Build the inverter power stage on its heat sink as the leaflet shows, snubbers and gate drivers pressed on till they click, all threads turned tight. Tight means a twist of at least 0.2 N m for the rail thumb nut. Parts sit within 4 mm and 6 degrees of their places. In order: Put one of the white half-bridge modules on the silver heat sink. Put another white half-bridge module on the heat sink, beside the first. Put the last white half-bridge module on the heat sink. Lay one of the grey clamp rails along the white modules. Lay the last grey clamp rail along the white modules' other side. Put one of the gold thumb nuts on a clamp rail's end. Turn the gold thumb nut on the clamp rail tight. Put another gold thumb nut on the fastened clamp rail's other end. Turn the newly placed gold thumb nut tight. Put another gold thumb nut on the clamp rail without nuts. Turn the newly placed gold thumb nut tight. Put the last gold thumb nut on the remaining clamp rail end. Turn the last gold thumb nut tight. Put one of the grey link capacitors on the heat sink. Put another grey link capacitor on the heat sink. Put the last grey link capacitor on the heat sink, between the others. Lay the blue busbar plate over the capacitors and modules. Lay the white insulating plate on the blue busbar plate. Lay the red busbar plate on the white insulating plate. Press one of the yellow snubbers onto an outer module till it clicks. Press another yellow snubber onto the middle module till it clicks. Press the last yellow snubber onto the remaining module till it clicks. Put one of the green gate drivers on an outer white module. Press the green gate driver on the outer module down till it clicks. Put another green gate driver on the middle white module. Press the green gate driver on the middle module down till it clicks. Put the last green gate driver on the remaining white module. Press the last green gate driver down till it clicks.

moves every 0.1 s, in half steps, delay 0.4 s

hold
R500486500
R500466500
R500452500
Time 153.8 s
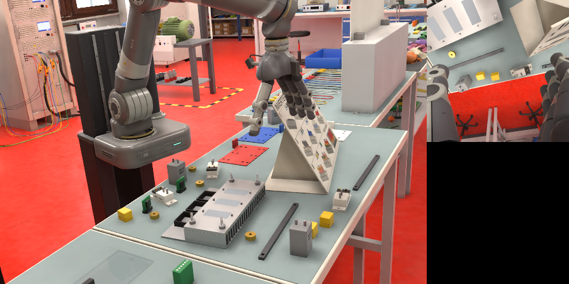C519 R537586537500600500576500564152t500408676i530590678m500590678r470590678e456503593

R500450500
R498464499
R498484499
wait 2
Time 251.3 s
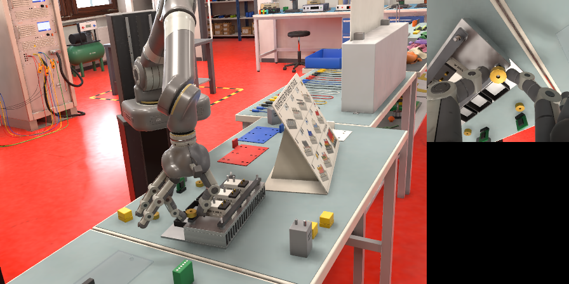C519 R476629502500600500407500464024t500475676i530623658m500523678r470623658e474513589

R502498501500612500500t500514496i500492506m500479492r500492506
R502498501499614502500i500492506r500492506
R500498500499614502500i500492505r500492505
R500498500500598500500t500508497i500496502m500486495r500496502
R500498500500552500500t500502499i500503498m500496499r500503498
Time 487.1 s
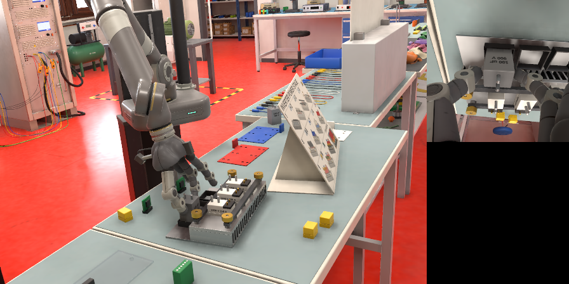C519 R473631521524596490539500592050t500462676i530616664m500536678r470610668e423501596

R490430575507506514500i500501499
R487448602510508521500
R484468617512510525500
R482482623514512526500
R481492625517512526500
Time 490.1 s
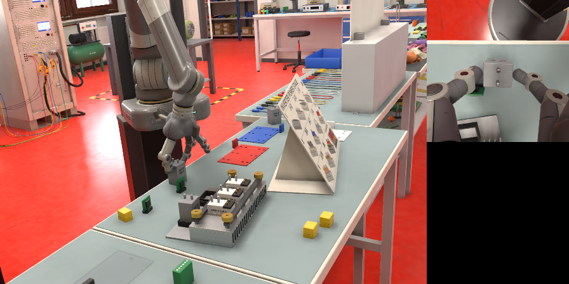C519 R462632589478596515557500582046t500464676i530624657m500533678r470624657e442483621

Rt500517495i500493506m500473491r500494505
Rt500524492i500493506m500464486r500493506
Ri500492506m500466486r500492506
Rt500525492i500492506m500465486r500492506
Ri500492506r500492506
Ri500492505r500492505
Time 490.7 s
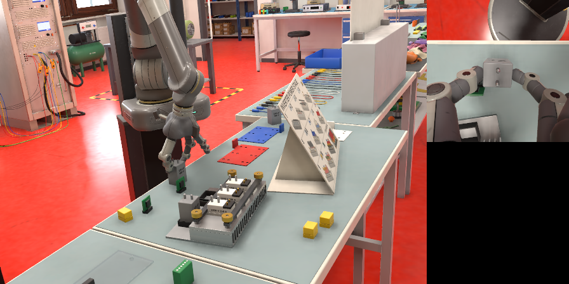C519 R462632589478596515557500582040t500467676i530620661m500530678r470620661e442483621

Rt500524492i500492505r500492505
Ri500492505r500492505
R498498499i500492505r500492505
Ri500494503r500493504
hold
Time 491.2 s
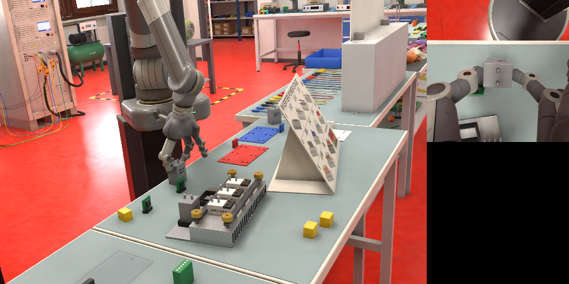C519 R462632589478596515557500582039t500467675i530608670m500530678r470608669e442483621

hold
R501476498i500497501r500498500
R504450493500498500500
R517430475500496500500i500497501r500498501
R533424455500494500500
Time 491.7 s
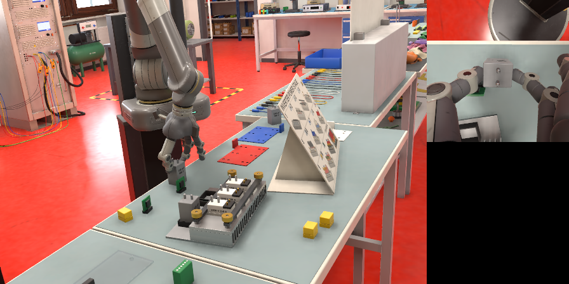C519 R461632589478596515557500582039t500467675i530598675m500530678r470598675e442483621

R550438430500490500500e500506483
R560462415502488501500
R564488405502486501500
R566508405500486500500
R562528411497486501500
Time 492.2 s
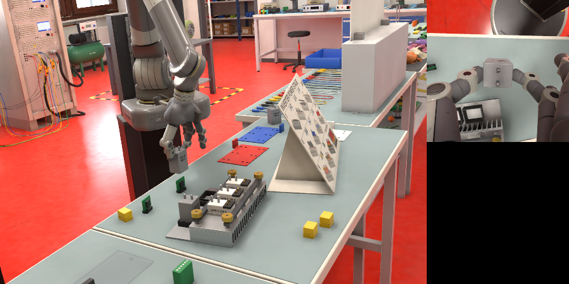C519 R467616581478597514554500584039t500467675i530595676m500530678r470596676e443480628

R552544422497488501500
R536550450498492499500
R518546473498496499500
R506526492
R501508498
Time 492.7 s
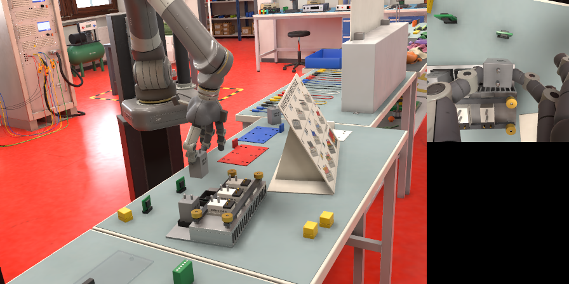C519 R482616558476596512544500590039t500467675i530594676m500530678r470595676e446490608

hold
hold
R498502499498498499500
R498504499499496497500
R497506501
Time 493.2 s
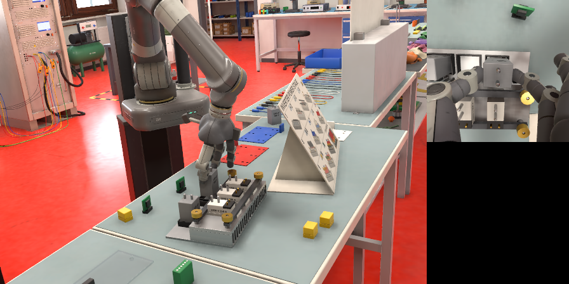C519 R488625551475596511540500591039t500467675i530594676m500530678r470595676e449497598

R497510501
R500510500
R500510500
R500510500
R500510500
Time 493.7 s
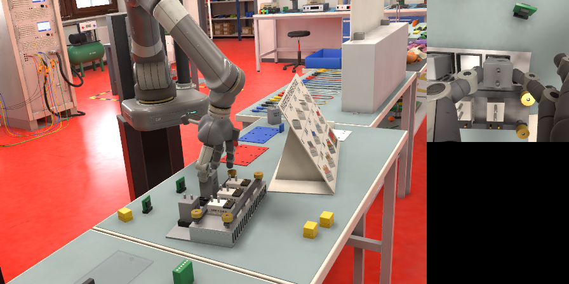C519 R487626551477597510539500592039t500467675i530594676m500530678r470595676e449498597

R500508500
R500508500
R500508500
hold
hold
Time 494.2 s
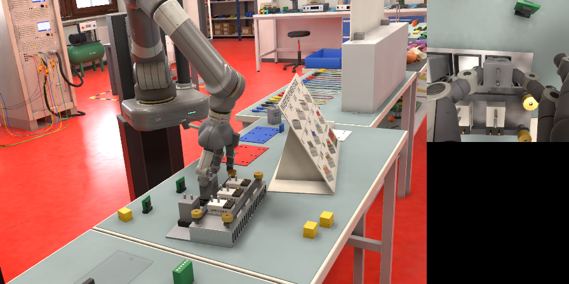C519 R487630551476597510539500592039t500467675i530594676m500530678r470595676e449499596

Rt500518494m500472490r500499500
Rt500506499m500490498r500499500
Rt500499500m500501500r500501500
Rt500498500m500502500r500501500
Rt500497500m500503500
Rt500497500
R500502500t500497500m500502500
Rt500498500i500509496m500502500r500508496
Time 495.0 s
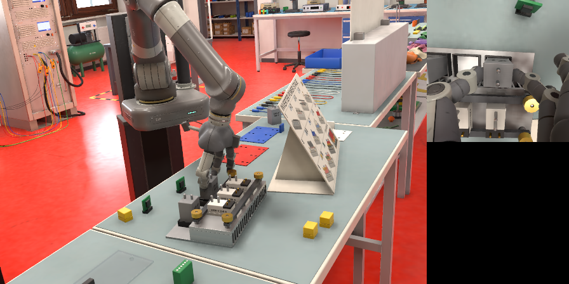C519 R487631551477597510539500592043t500466676i530594676m500532678r470596676e449500595

Ri500517491r500516491
R500498500i500517490r500517490
R500492500i500516489r500515490
R500470500i500514489r500512491
R499446502498500499500i500511492r500509492
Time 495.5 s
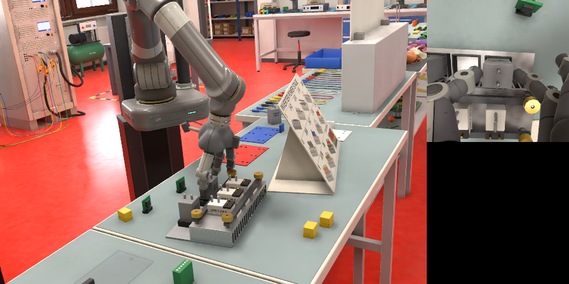C519 R487631551477597510539500592049t500462676i530603672m500535678r470603673e449500595

R498420503493500488500r500507494
R495410504490500476500i500503498
R492444504488500471500
R494488506488500471500
R499506502493500481500
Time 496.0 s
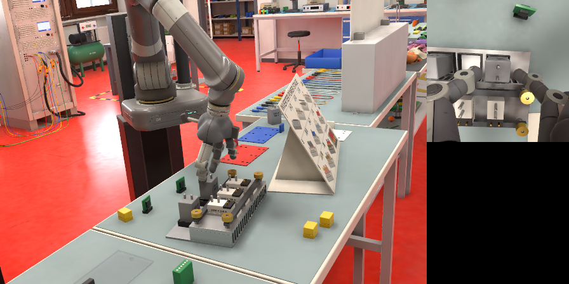C519 R487620551480598508539500592050t500462676i530624658m500536678r470622659e446493603

hold
Ri500501499
hold
hold
hold
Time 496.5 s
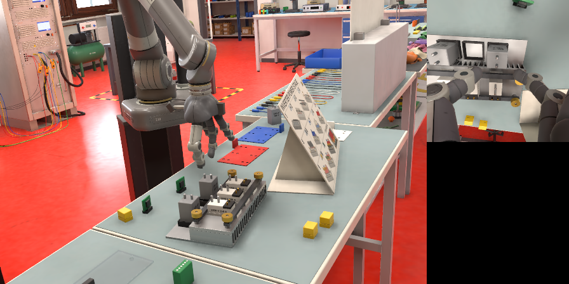C519 R487613551500600500539501592050t500462676i530624658m500536678r470625657e438486615

B500500505
B500500519
B500500537
B500500550
R502500501 B500500553
B500500547
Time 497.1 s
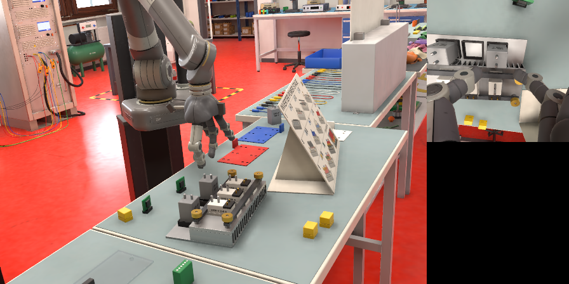C519 R488613552500600500538500593050t500462676i530623658m500536678r470625657e440486615

B500500533
B500500514
R497500498
hold
hold
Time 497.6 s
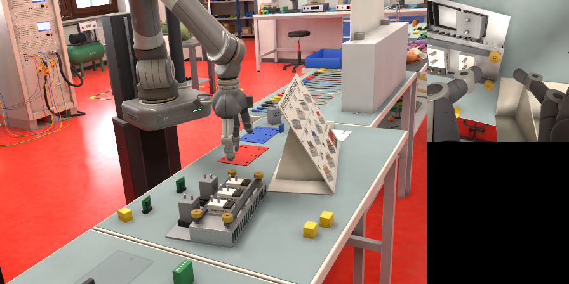C519 R509613563500600500521500598050t500462676i530623658m500536678r470625657e450486616

hold
R511486519500498500500
R524474543500496500500
R539476574500492500500
R551482597500488500500
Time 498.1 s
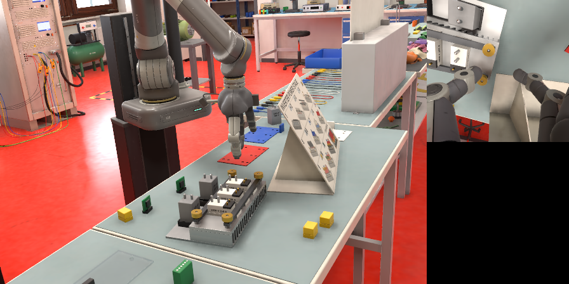C519 R510613564500600500519500598050t500462676i530623658m500536678r470625657e450486616

R552488609500488500500
R551492614500488500500
R550496616502488501500
R549498617503486499500
R546500618501486498500
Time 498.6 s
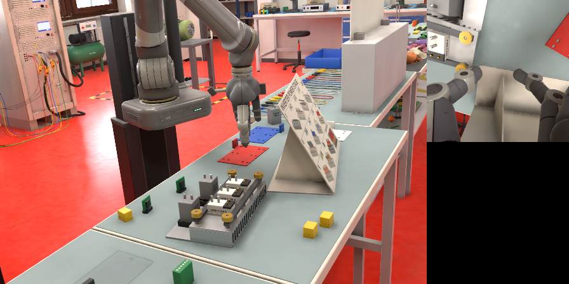C519 R520608582500600499512501599050t500462676i530623658m500536678r470625657e454481629

R542502620501488498500
R541502619503488499500
R541504619503486499500
R540506621503486499500
R537506621503488499500
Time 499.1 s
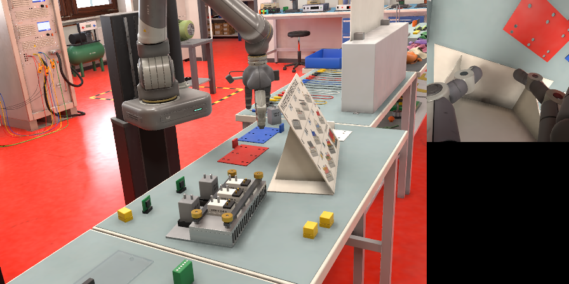C519 R533607615500600499500501600050t500462676i530623658m500536678r470625657e459478639

R535506620501488498500
R532508620501486498500
R530510624503486499500
R528510623502488501500
R526510623501488498500
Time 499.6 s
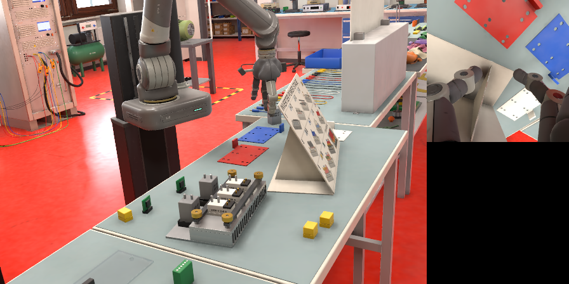C519 R544608649500600499488501599050t500462676i530623658m500536678r470625657e468479641

R523512624501488498500
R518514623503488499500
R518516623503486499500
R516518619501486498500
R513522613501488498500
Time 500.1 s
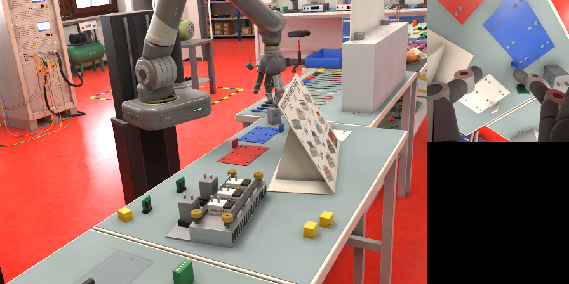C519 R552611684500600499476501597050t500462676i530623658m500536678r470625657e486485643

R507524589503492499500
R503524560503494499500
R500516529
hold
hold
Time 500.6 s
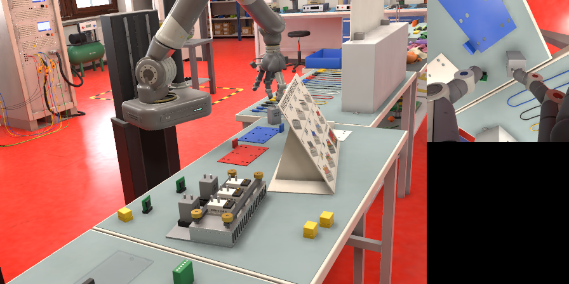C519 R556617717499600499465500594050t500462676i530623658m500536678r470625657e504495655

hold
R499524502501498498500m500499500
R499550502499496497500t500504500i500500499m500494499r500499501
R499554502t500500501i500501498m500499500r500500499
R500544500t500501500i500503497
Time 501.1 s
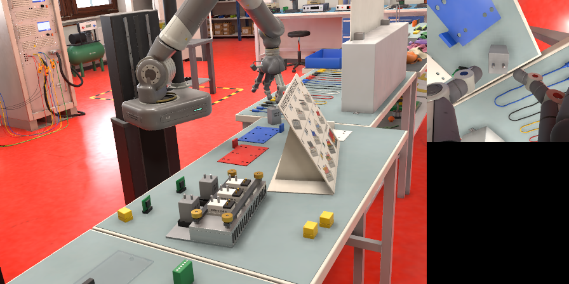C519 R556620723500600500463500593050t500462676i530623658m500536678r470625657e507497656

R498524499i500503497r500502498
R498508499i500503497r500505496
Ri500503497
Rt500504500i500505495m500496500r500502498
Rt500505500m500495500
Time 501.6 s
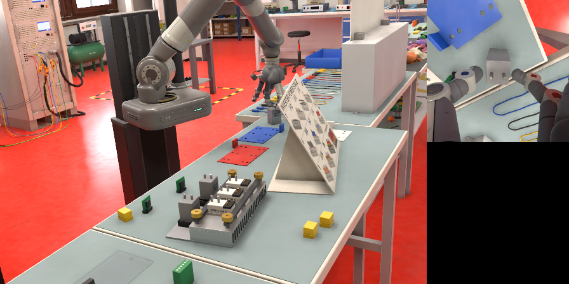C519 R556631723500600500461500592047t500463676i530620661m500534678r470621660e512501659

hold
Rt500505500i500506495m500495500
Rt500501500m500495500
R500500500t500503499m500495499
Rt500512496i500499501m500482494r500495504
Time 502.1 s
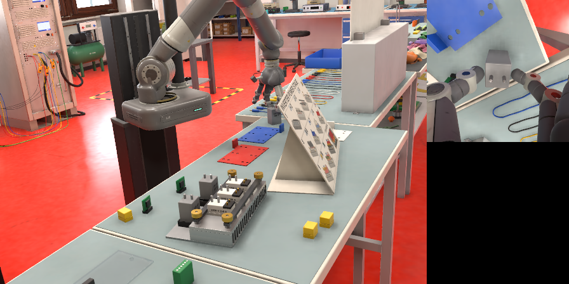C519 R556631723501600500461500592040t500467676i530619662m500531678r470624657e512501659

Rt500521493i500494505m500469488r500493506
Rt500524491i500490508m500466485r500492506
Rt500524491i500492507m500465485r500492506
Ri500492506r500492506
Ri500492506r500492505
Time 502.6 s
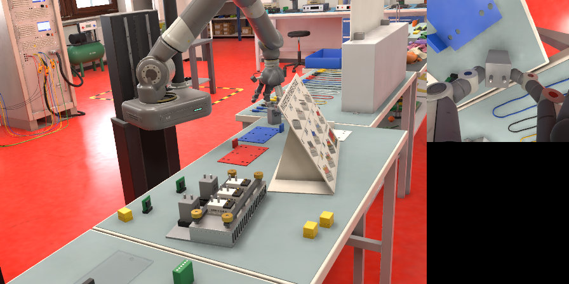C519 R556632723501600500461500592035t500469675i530623659m500527678r470622659e512501659

Rt500523492i500495503r500492505
R498494499r500492505
R497474491500504500500i500501499r500492505
R491454477500510500500i500503498r500492505
R476448446500522500500
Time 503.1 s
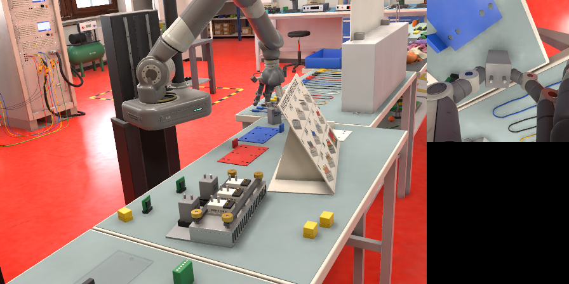C519 R556632723501600500461500592033t500470675i530609669m500527678r470611668e512501659

R463452415500536500500
R456466393502542501500
R454478385501544503500
R457488382499546502500
R457492382499546502500
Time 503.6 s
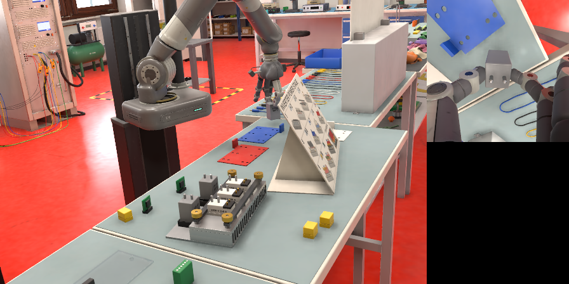C519 R553622714501600500473500596033t500470675i530604673m500527678r470599675e499491653

R458494380499546502500
R459496381499546502500
R461496382499544502500
R459496381499544502500
R460496379499544502500
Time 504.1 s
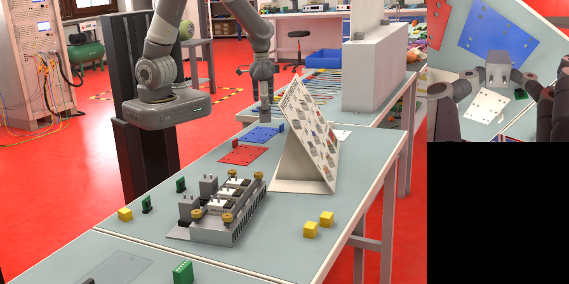C519 R540617682501600500517499599033t500470675i530604673m500527678r470598676e474480648

R462494381497542501500
R462494381497542501500
R462492381499542502500
R460490379499540502500
R462490381499540502500
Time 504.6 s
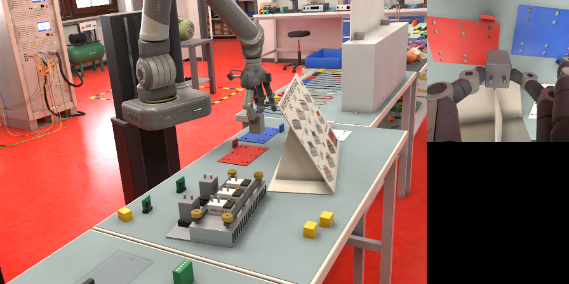C519 R529617648501600501557499582033t500470675i530604673m500527678r470598676e460476652

R461488382496542502500
R459484381496540502500
R458480383499540502500
R458480383499540502500
R455480383497538501500
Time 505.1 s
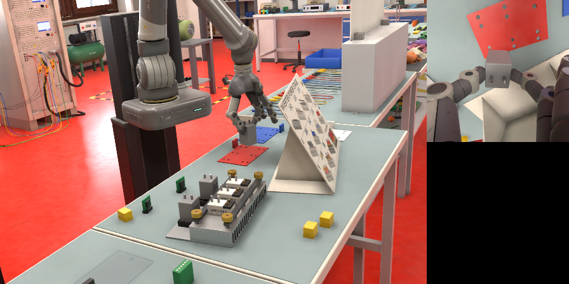C519 R519614615501600501585499553033t500470675i530604673m500527678r470598676e456476648

R454476385497538501500
R452474388499538502500e487510455
R449476389499538502500
R445478388497538501500
R441484391497536501500
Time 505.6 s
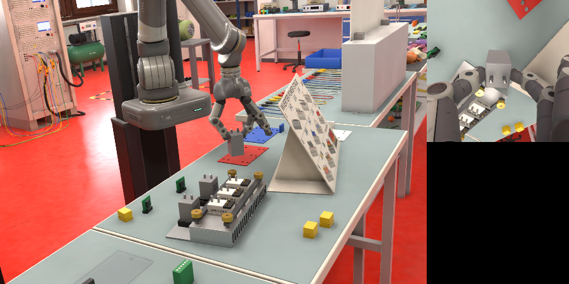C519 R506609582500600500599500517033t500470675i530604673m500527678r470598676e454478638

R438502396499536502500
R438524403500536500500
R451558426498528499500
R465584452497518501500
R482584476
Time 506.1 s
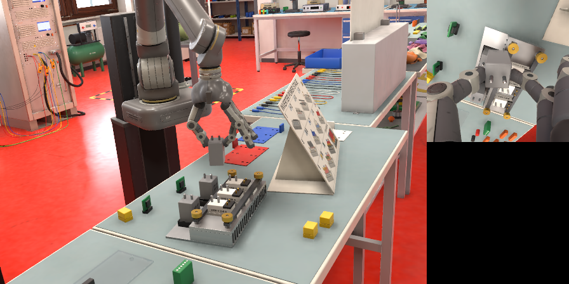C519 R491604551500600500598500480033t500471675i530604673m500527678r470598676e451483622

R496566492497502501500
R501536503
hold
hold
hold
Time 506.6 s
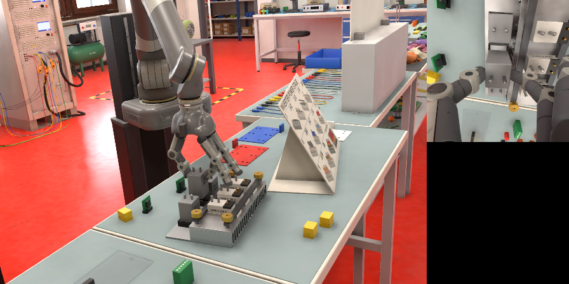C519 R480622535499600501592501461033t500471675i530604673m500527678r470598676e451492606

hold
hold
hold
R502500501
hold
hold
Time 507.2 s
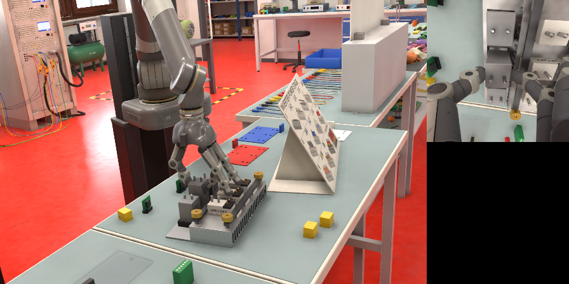C519 R480625536499600499592500461033t500471675i530604673m500527678r470598676e451492606

R500498500
hold
R500500500501500498500
R498502499502500497500
R496506499
R497508501
R500510500
R500510500
R500510500
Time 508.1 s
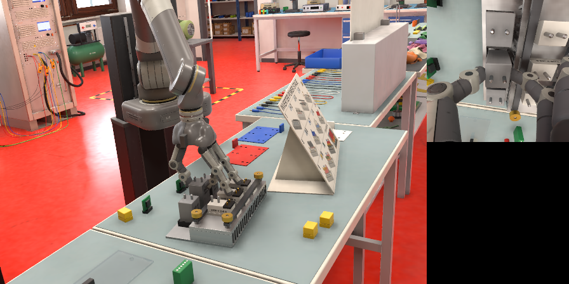C519 R480626536501600500592500461033t500471675i530604673m500527678r470598676e450493605

R500508500
R500508500
R500510500
R500508500
hold
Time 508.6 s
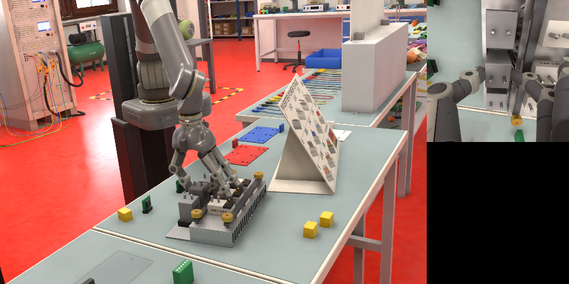C519 R480629536501600500592500461033t500471675i530604673m500527678r470598676e451494604

hold
R500502500t500517495i500503498m500473490
Rt500506498i500501499m500490497
Rt500499500i500501500m500501500
Rt500498500m500502500
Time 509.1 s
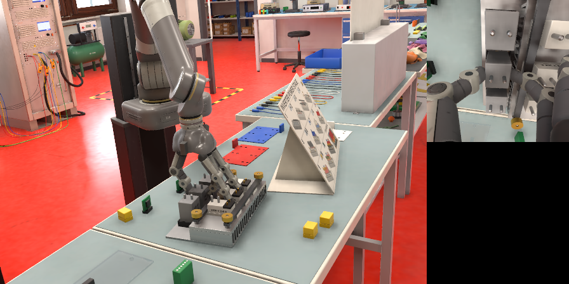C519 R480630536501600500592500461033t500470675i530605673m500527678r470598676e451495603

Rt500497500i500502499m500503500
hold
Rt500498500i500501500m500502500r500502499
Rt500499500i500506496r500509495
Ri500508494r500512493
Rm500502500
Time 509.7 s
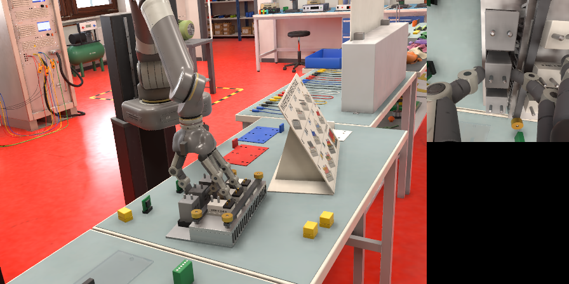C519 R480630536501600500592500461040t500467675i530605672m500530678r470598676e451495603

R500494500
R500472500
R504448505500502500500t500503501i500516487m500497501r500515488
R512432529500510500500t500511500m500489500r500515488
R524432557500518500500t500511500m500488500
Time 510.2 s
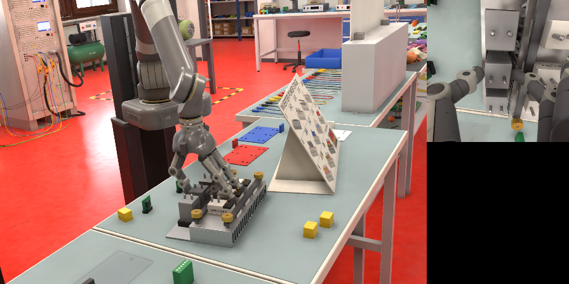C519 R480630536501600500592500461042t500466675i530608670m500532678r470609669e451494603

R536452587500522500500t500503500m500495499r500504497
R542478606502522501500t500510497i500503497m500485495r500496503
R544496614502516501500t500501500i500505495m500498499r500500499
R542506613t500509498i500503497m500487496r500497502
R541510614t500500502i500506494m500504503r500504497
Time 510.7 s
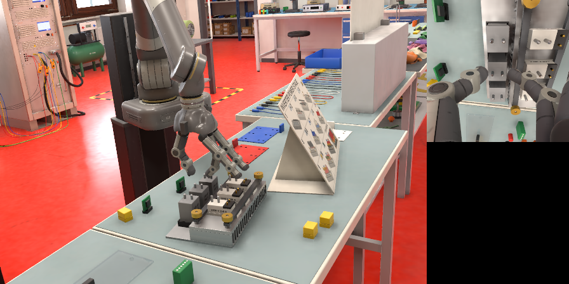C519 R484615545501600499588499453025t500475675i530619662m500523678r470624658e452485619

R541512614503494499500t500505499i500505496m500494499r500500501
R541514614503488499500t500497502i500503497m500506503r500502498
R542516613502484501500t500498501i500505496
R542516613500480500500t500497501i500505496r500502498
R542516613501478498500i500505496r500505496
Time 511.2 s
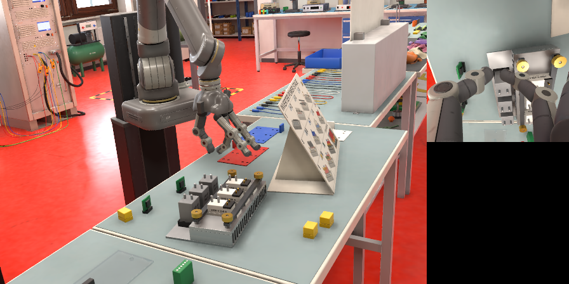C519 R496615576500600499584499445011t500480675i530618663m500515676r470624658e455478637

R545514612503478499500i500504497
R546514611503476499500m500501500r500502498
R549512610503476499500
R552510609503478499500
R555512609503482499500
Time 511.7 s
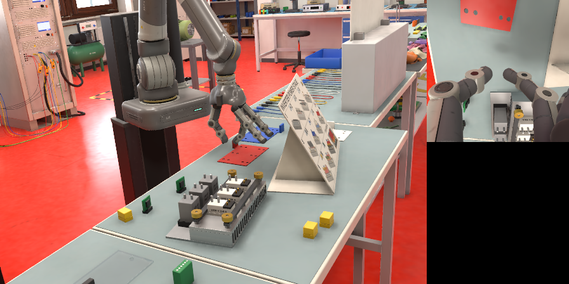C519 R508620608500600499592499461017t500479676i530624658m500519678r470624658e456476649

R557510608501486498500
R560508608501490498500
R564506606e553514478
R566508602503502499500e562520479
R570508600503510499500
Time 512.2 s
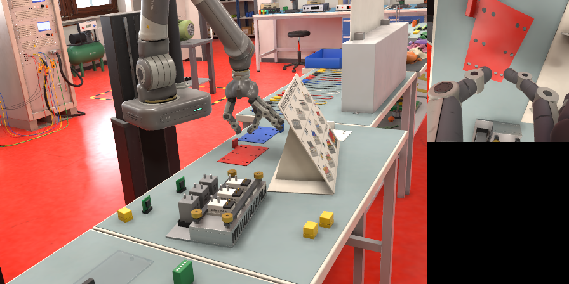C519 R522623639500600499598500480018t500478676i530625657m500520678r470624657e462477651

R572508601503518499500
R574508598501526498500
R572514590501534498500
R568520582501538498500
R554528560501532498500
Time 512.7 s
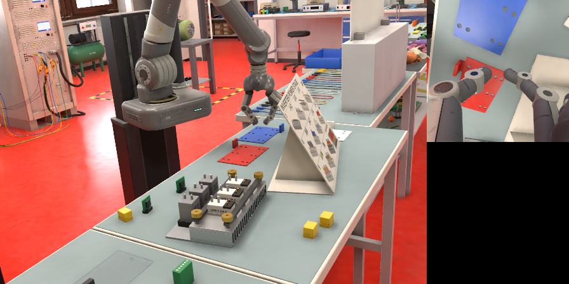C519 R540625668499600500597501477018t500478676i530625657m500520678r470624657e481482648

R535532538501522498500
R516520516501512498500
R503506502
hold
hold
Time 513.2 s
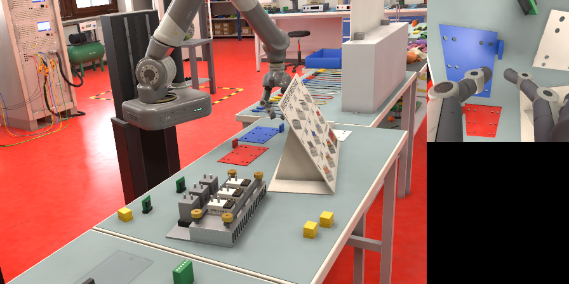C519 R558631690499600500586501450018t500478676i530625657m500520678r470624657e500492655

hold
hold
hold
R498500499
hold
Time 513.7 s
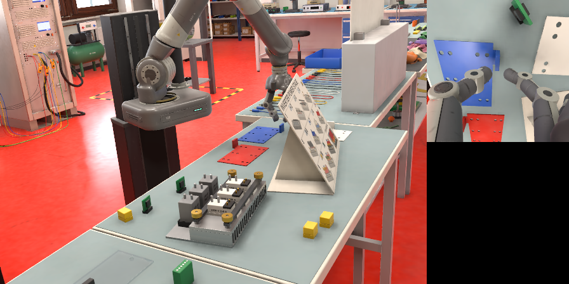C519 R559632691500600500585500447018t500478676i530625657m500520678r470624657e500492655

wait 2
R497518501498500499500t500501500m500499500
R497536501
R499540502
R500532500
R500518500
hold
